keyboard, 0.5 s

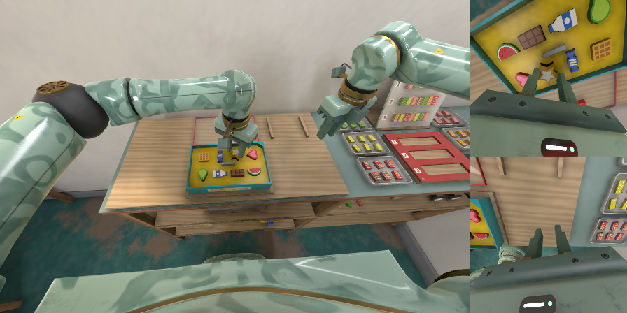R 266 340 313, 0 100 0, 95 0 32, 25. L 1 405 297, -1 100 -1, -85 0 53, 36. Base. Camera 487, 0 83 56, 100 0 0

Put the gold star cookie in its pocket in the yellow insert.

L> a1 f5 s1 e1 x5
